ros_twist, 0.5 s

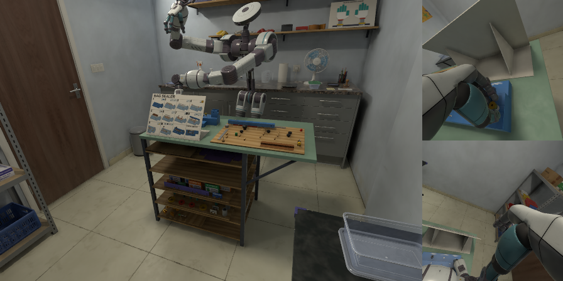R 650 -222 1495, 0 0 -100, 100 0 0, 119, tips 21 -14 152, 30 130 154, 6 130 155. L 693 -241 913, 0 -1 -100, -66 -75 1, 20, tips 21 -38 153, 33 -78 155, 9 -78 155. Base. Camera 1834 1043 1395, -70 -58 -41, -63 78 -4

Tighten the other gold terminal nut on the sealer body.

right_twist: {linear: {x: 0.000, y: 0.000, z: 0.000}, angular: {x: 0.00, y: 0.00, z: 0.00}}
right_gripper: {position: 0.119}
right_thumb: {thumb_x: 0.000, thumb_y: 0.000, thumb_z: 0.000}
right_index: {index_x: 0.000, index_y: 0.000, index_z: 0.000}
right_middle: {middle_x: 0.000, middle_y: 0.000, middle_z: 0.000}
left_twist: {linear: {x: 0.001, y: 0.000, z: 0.001}, angular: {x: 0.00, y: 0.00, z: 0.03}}
left_gripper: {position: 0.020}
left_thumb: {thumb_x: 0.000, thumb_y: 0.000, thumb_z: 0.000}
left_index: {index_x: 0.000, index_y: 0.002, index_z: 0.000}
left_middle: {middle_x: 0.000, middle_y: 0.000, middle_z: 0.000}
cmd_vel: {linear: {x: 0.000, y: 0.000}, angular: {z: 0.000}}
